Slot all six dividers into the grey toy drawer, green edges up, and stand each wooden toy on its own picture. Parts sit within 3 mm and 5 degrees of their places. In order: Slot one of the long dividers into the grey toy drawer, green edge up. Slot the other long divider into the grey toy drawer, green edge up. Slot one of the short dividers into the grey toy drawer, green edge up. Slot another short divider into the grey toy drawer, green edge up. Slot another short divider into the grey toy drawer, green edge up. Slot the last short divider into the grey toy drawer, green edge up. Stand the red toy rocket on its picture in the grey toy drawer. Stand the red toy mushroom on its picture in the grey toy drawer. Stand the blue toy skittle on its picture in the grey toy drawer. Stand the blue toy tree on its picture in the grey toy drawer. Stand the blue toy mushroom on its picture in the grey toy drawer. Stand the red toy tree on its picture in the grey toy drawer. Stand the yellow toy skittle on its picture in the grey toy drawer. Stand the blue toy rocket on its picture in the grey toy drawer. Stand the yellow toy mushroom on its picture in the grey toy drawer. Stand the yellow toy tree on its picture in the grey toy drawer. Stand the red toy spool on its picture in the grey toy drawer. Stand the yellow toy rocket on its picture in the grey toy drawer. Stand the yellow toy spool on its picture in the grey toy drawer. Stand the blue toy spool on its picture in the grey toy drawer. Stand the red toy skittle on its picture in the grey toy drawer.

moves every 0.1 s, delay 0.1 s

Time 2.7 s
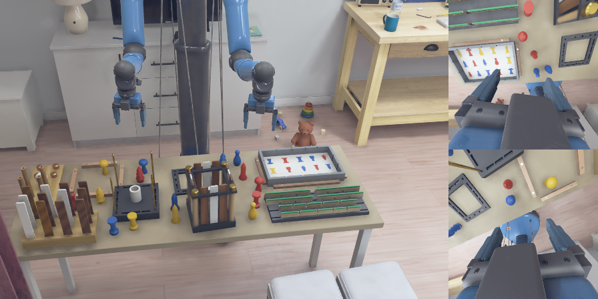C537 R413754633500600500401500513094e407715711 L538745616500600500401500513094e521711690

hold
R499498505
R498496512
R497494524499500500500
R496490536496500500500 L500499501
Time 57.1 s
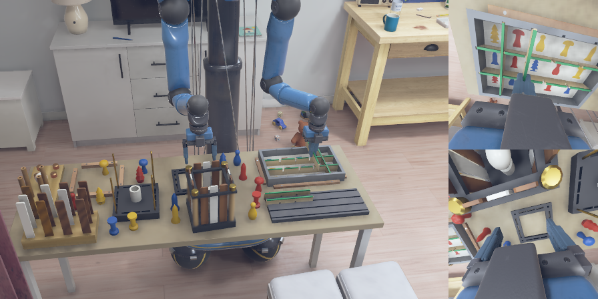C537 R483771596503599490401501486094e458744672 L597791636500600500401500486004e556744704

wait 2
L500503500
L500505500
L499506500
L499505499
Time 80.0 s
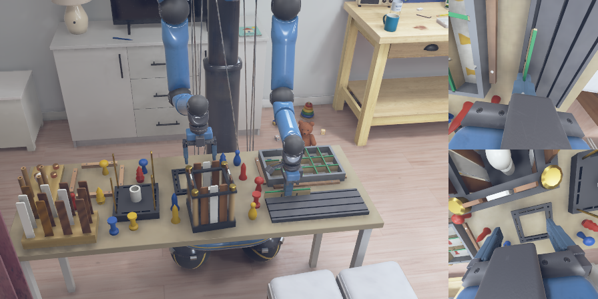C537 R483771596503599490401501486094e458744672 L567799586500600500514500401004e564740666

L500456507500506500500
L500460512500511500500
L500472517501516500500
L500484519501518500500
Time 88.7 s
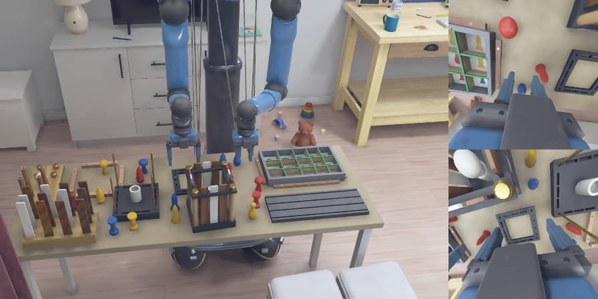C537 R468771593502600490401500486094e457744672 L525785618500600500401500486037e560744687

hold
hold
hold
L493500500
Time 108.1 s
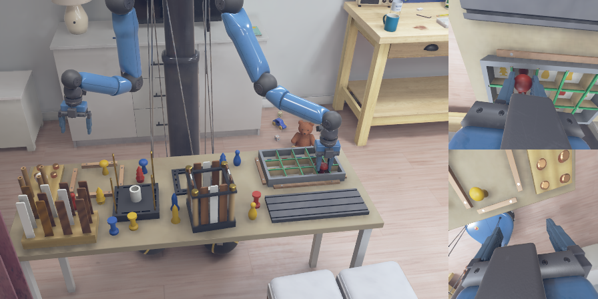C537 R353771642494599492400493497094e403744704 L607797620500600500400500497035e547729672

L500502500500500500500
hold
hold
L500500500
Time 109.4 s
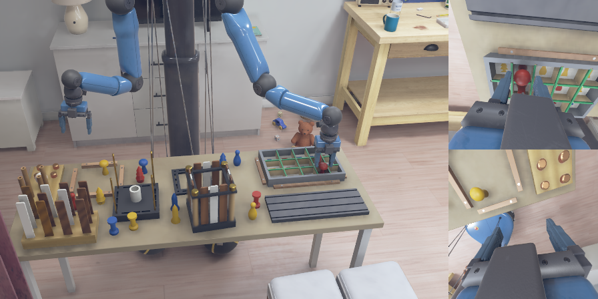C537 R354771642493599492400493497094e403744704 L605788620500600500400500497048e545730673

L460484510
L451494513
L447499513
L446502513
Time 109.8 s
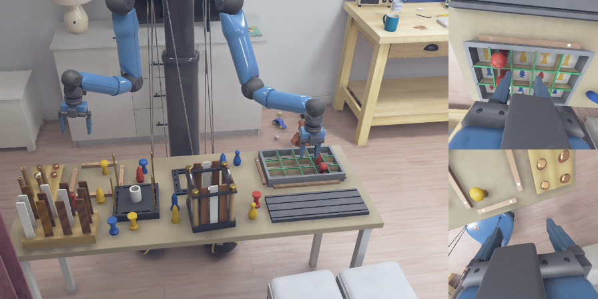C537 R354771642494599492400493497094e403744704 L588784624501600500400501497048e534737679

L446503514
L447502514
L447502513
L446502513
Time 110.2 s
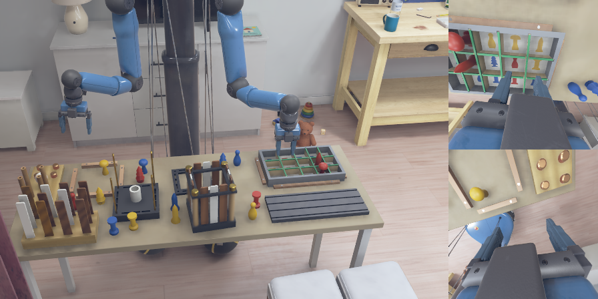C537 R354771642494599492400493497094e403744704 L562785630501600500400501497048e516743694

L446502514
L447502514
L447502513
L449502512
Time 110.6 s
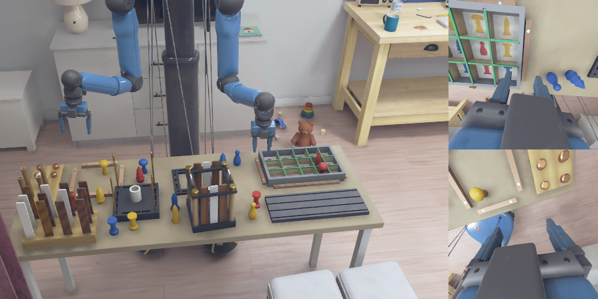C537 R353771642494599492400493497094e403744704 L541785635501600500400501497048e509744704

L454502511
L463502509
L474502507
L485501504
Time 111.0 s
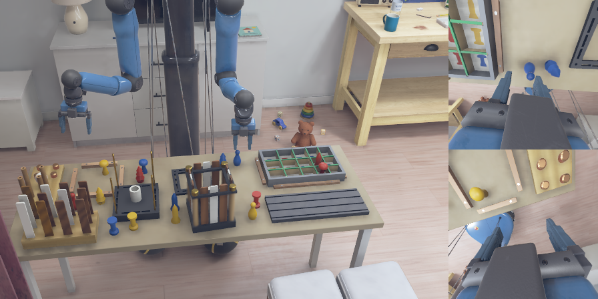C537 R353771642494599492400493497094e403744704 L523786639501600500400501497048e506744715

L492501501
L497500500
L499500500
hold
hold
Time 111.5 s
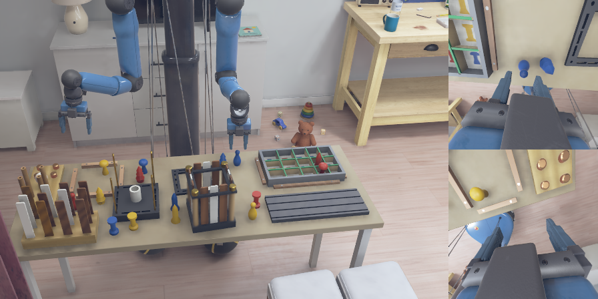C537 R354771642494599492400493497094e403744704 L520786640500600500400500497048e506744717

hold
L500507500
L500514500
L500519500
L500521500
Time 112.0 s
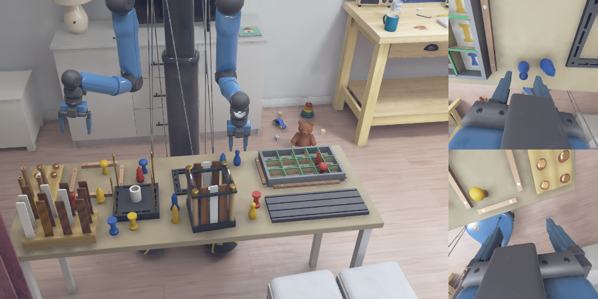C537 R354771642494599492400493497094e403744704 L520789640500600500400500497048e506743717

L500515500
L500508500
hold
hold
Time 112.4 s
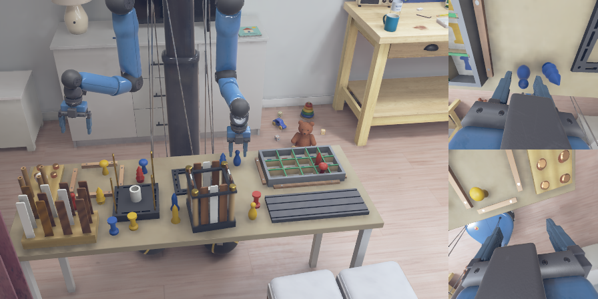C537 R354771642494599492400493497094e403744704 L520796640500600500400500497048e506743718

hold
L500500501500500500460
L500500501500500500460
L500499500500500500460
hold
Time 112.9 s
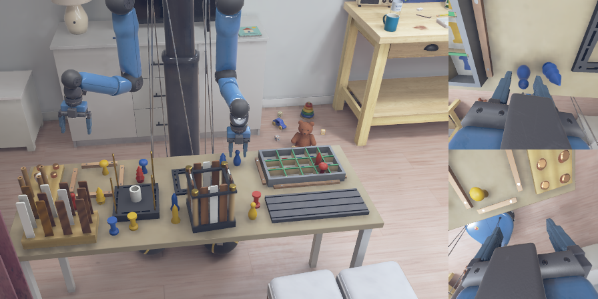C537 R354771642494599492400493497094e403744704 L520796640500600500400500497048e506743718

L500500500500500500460
L500500500
hold
hold
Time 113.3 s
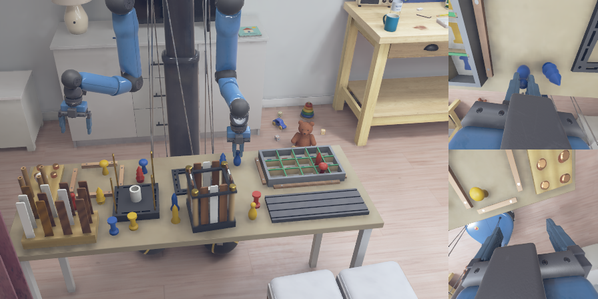C537 R354771642494599492400493497094e403744704 L520796640500600500400500497017e506743718

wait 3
L500499500
L500494500
L500487500
L501476500
L504462500
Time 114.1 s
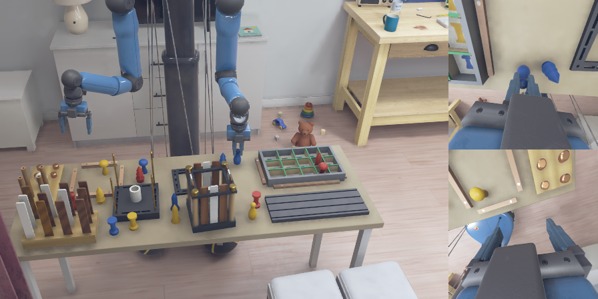C537 R354771642494599492400493497094e403744704 L520792640500600500400500497017e506743718

L513460502499500500500
L526469503498500499500
L539483504
L548495505
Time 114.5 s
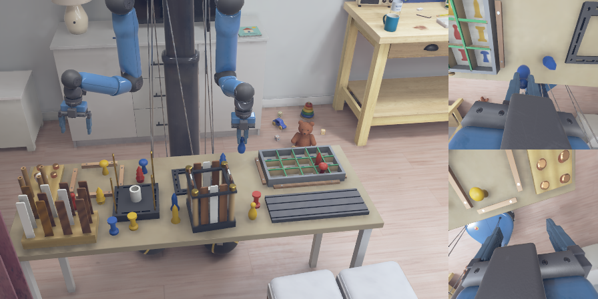C537 R353771642494599492400493497094e403744704 L528777641500600498400500497017e505744714

L553503506501500500500
L555505506
L555505506502500499500
L555505506
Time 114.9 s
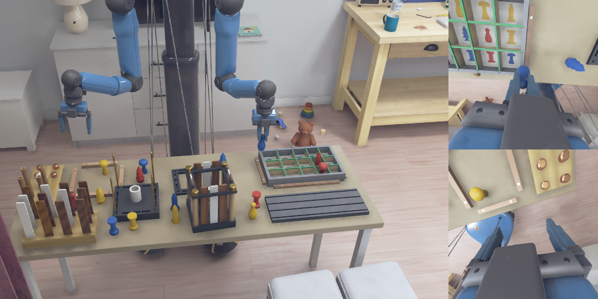C537 R354771642494599492400493497094e403744704 L551778644500600499400500497017e508744705

L555505506501500500500
L555505506
L555506506
L555506506
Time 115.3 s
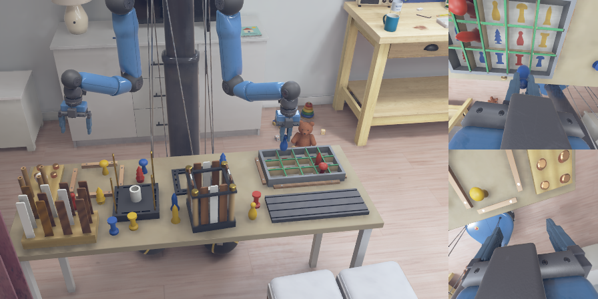C537 R354771642494599492400493497094e403744704 L575780647499600500400499497017e519743696

L553505506
L548504505
L538503504
L526502503
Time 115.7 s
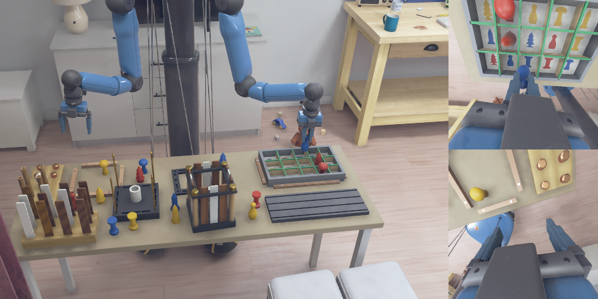C537 R354771642494599492400493497094e403744704 L594782649499600500400499497017e529741692

L515501501
L508500500
L503500500
hold
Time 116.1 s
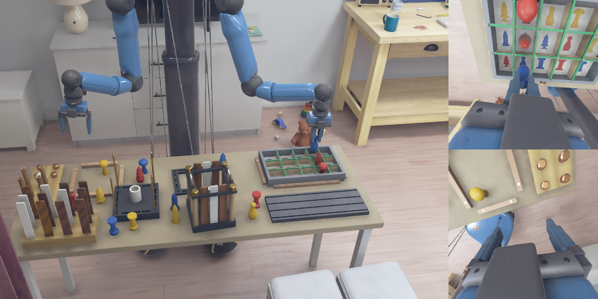C537 R354771642494599492400493497094e403744704 L602783650500600500400500497017e535739690

hold
L500505500
L500511500
L500517500
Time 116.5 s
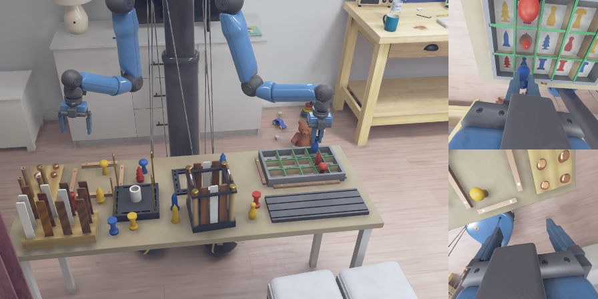C537 R354771642494599492400493497094e403744704 L602785650500600500400500497017e534739690

L500520500
L500520500
L500516500
L500509500
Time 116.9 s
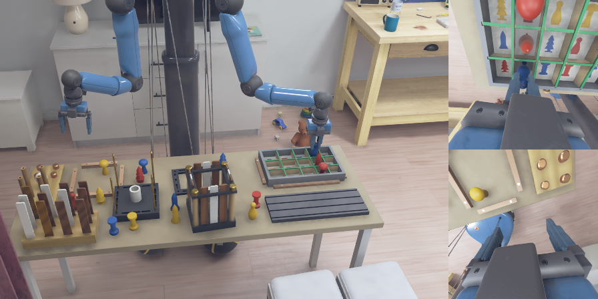C537 R354771642494599492400493497094e403744704 L603793650500600500400500497017e534739690

L500503500
L499501501
hold
L500501500500500500500
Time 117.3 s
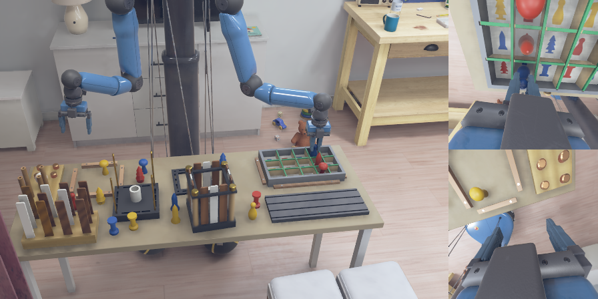C537 R353771642494599492400493497094e403744704 L602794650500600500400500497017e534739690

hold
L500500500
hold
hold
hold
L500500500500500500522
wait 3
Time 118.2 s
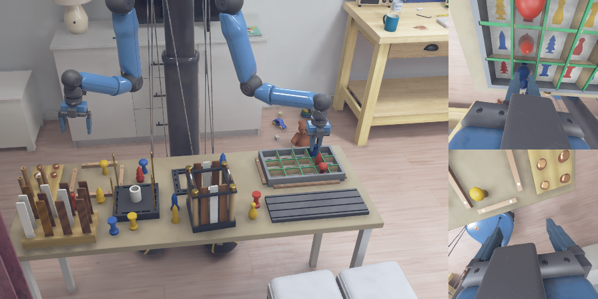C537 R354771642494599492400493497094e403744704 L602794650500600500400500497024e533740690

hold
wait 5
L500499500
L500493500
L499486500
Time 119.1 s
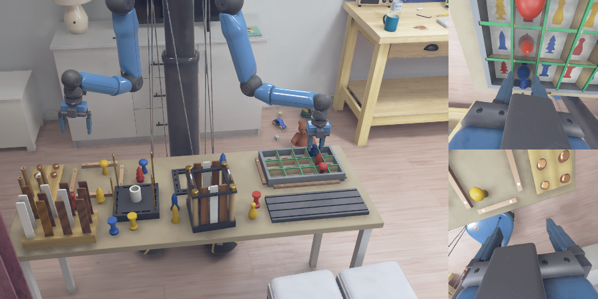C537 R354771642494599492400493497094e403744704 L602794650500600500400500497039e534739690

L494478500
L486472499
L471478496
L458488494
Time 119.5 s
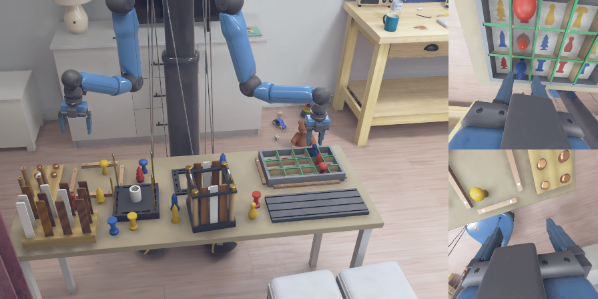C537 R354771642493599492400493497094e403744704 L598784650500600500400500497039e530741691

L450497493
L447501492
L446503492
L446503493
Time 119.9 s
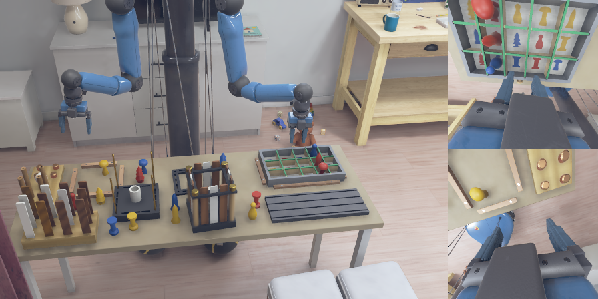C537 R353771642494599492400493497094e403744704 L576782646501600500400501497039e516744698

L447503493
L447503492
L447503492
L446503492
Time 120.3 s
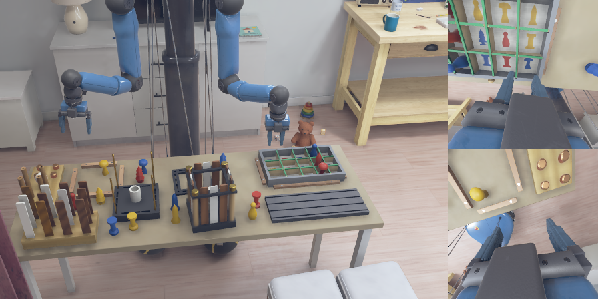C537 R354771642494599492400493497094e403744704 L553784642501600500400501497039e507744707

L446503492
L447503492
L447503492
L447503492
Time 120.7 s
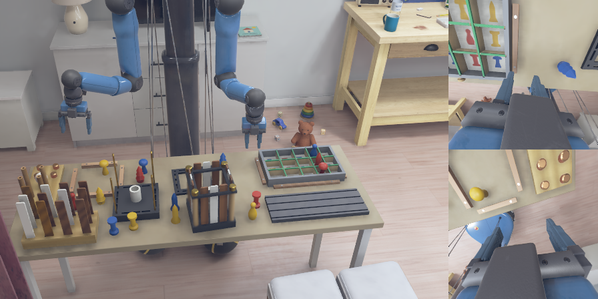C537 R354771642494599492400493497094e403744704 L532784639501600500400501497039e506744712

L451503493
L456503493
L466502494
L478501496
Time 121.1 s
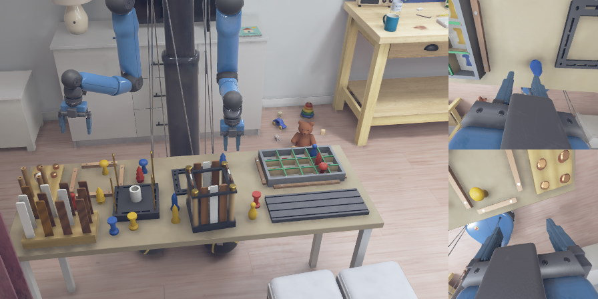C537 R354771642494599492400493497094e403744704 L509786636501600500400501497039e508744714

L488501498
L494501499
L498500499
hold
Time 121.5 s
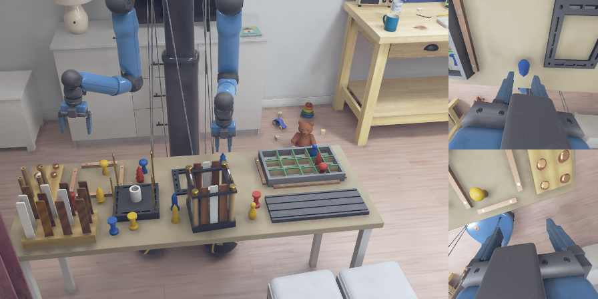C537 R354771642494599492400493497094e403744704 L504786635500600500400500497039e509744713

hold
L500508500
L499516500
L499522501
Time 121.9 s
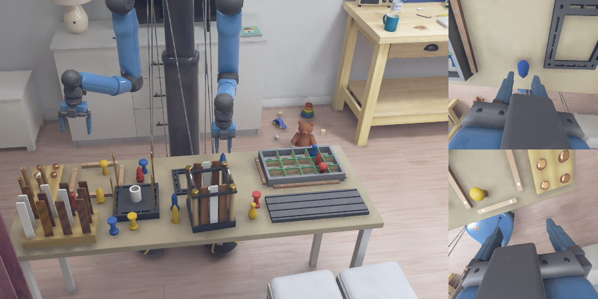C537 R354771642494599492400493497094e403744704 L504788635500600500400500497039e509744713

L500524500
L500517500
L500509500
hold
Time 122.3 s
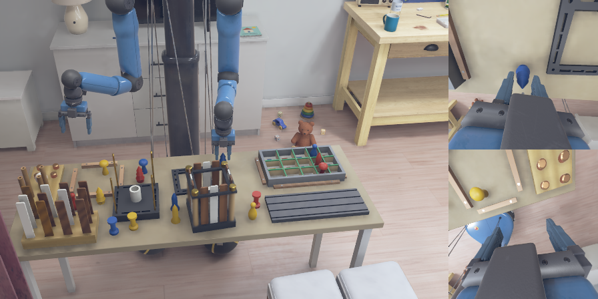C537 R354771642494599492400493497094e403744704 L504797635500600500400500497039e509744715

hold
hold
hold
L500500500500500500461
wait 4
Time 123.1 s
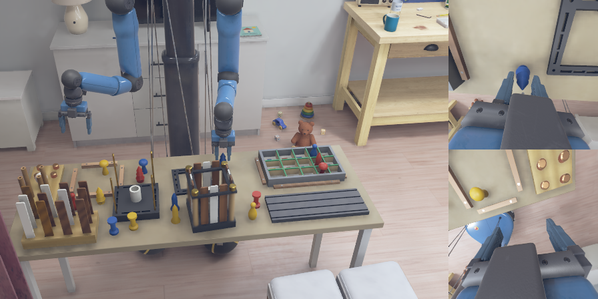C537 R354771642494599492400493497094e403744704 L504797635500600500400500497039e509744715

hold
hold
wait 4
L500499500
L500497500
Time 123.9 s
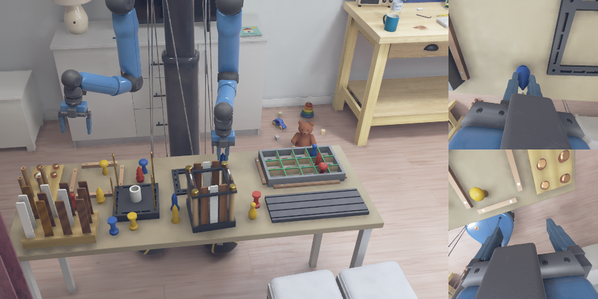C537 R354771642494599492400493497094e403744704 L504797635500600500400500497022e509744715

L500491500
L501484500
L502471500
L505461500
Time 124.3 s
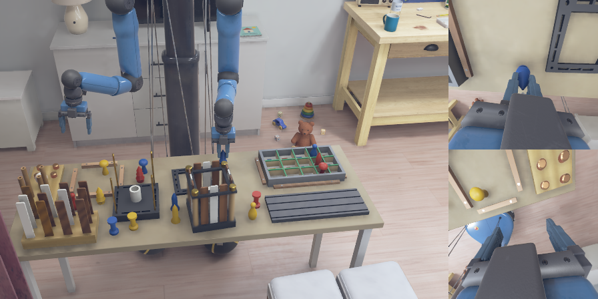C537 R354771642494599492400493497094e403744704 L504790635500600500400500497022e509744714

L515464499500500500500
L526474499
L538487499
L547497498
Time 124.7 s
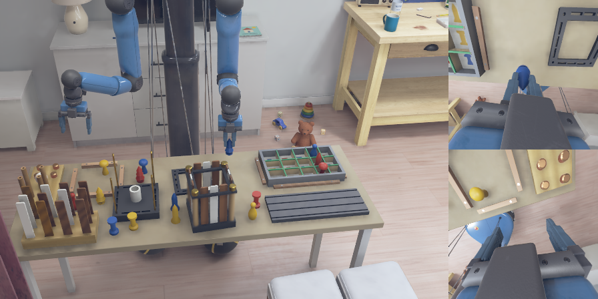C537 R353771642494599492400493497094e403744704 L515778635499600500400499497022e508744710

L551502498
L552504498
L552505498
L551505498
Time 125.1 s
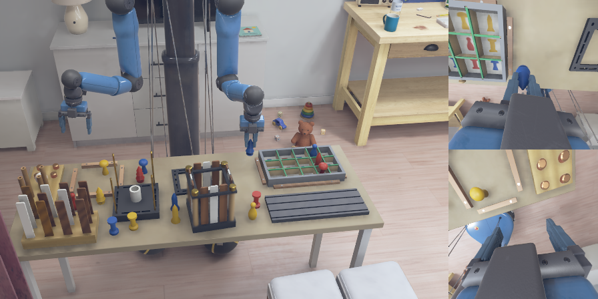C537 R354771642494599492400493497094e403744704 L535779634499600500400499497022e508744706

L551505497
L552505497
L552505498
L552504498
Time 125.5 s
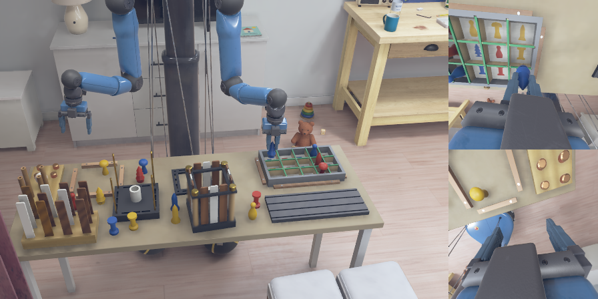C537 R354771642494599492400493497094e403744704 L557781633499600500400499497022e513744698

L551504498
L550504498
L545504498
L538504498
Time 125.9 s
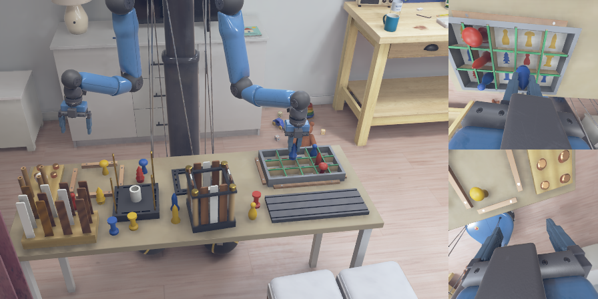C537 R354771642494599492400493497094e403744704 L579783633499600500400499497022e523742689

L527503499
L517501499
L509500499
hold
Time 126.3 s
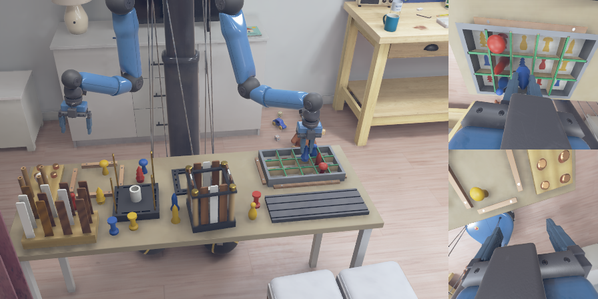C537 R354771642494599492400493497094e403744704 L590784632500600500400500497022e531739685

L501500500
hold
hold
L500499500
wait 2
L499505500
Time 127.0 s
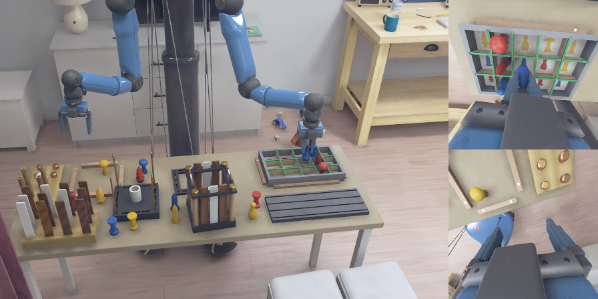C537 R354771642494599492400493497094e403744704 L590784632500600500400500497022e531739685

L499511499
L499517499
L500521500
L500519500
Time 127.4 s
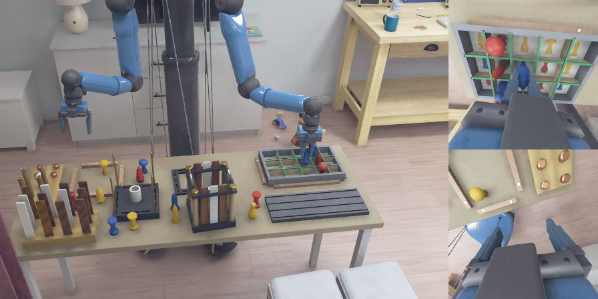C537 R354771642494599492400493497094e403744704 L590791632500600500400500497022e531739685

L500515500
L500509500
L500504501
hold
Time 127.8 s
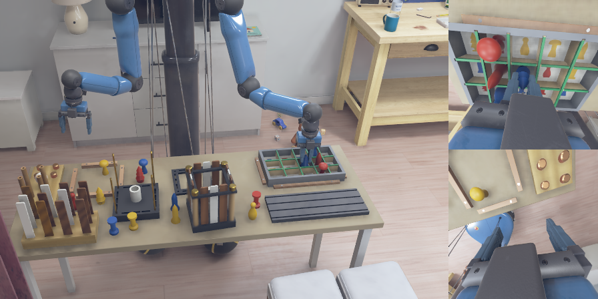C537 R354771642494599492400493497094e403744704 L590796632500600500400500497022e531739685

hold
hold
L500500500500500500530
hold
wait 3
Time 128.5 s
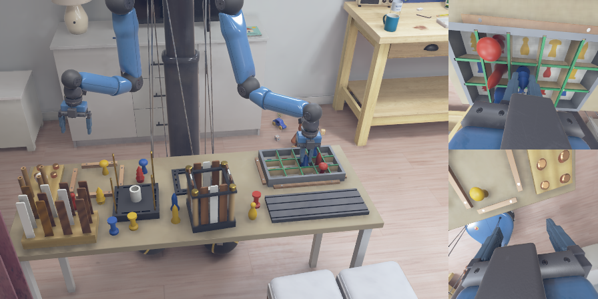C537 R354771642494599492400493497094e403744704 L590796632500600500400500497033e530739685

hold
hold
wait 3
L500497500
L500491500
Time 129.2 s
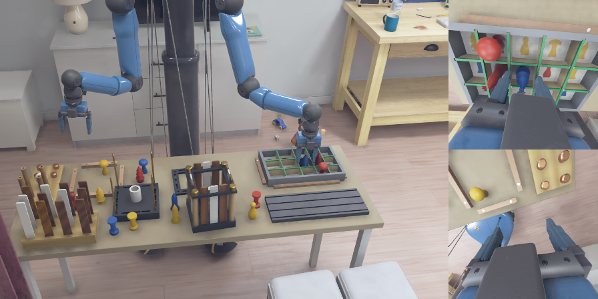C537 R354771642494599492400493497094e403744704 L590796632500600500400500497052e530739685

L499484500
L493474500
L486467500
L472473499
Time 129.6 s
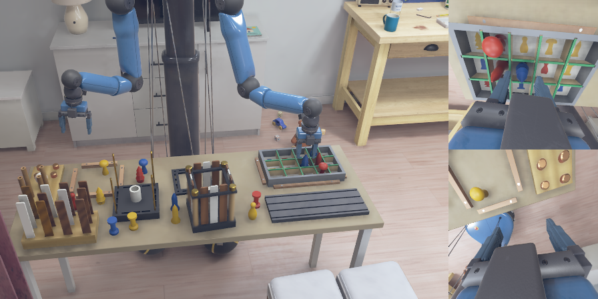C537 R354771642494599492400493497094e403744704 L589789632500600500400500497052e530740685

L459485499
L451495499
L447501498
L446503498
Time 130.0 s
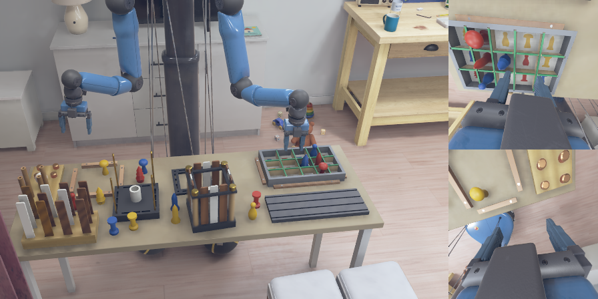C537 R354771642494599492400493497094e403744704 L573781631501600500400501497052e522742690

L446504498
L446504498
L446503498
L447503498
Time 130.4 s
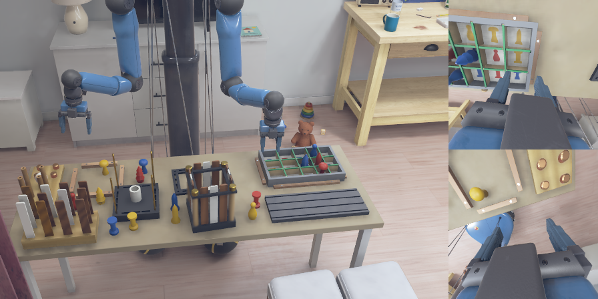C537 R354771642494599492400493497094e403744704 L549782630501600500400501497052e512744698

L447503498
L446504498
L446503498
L446503498
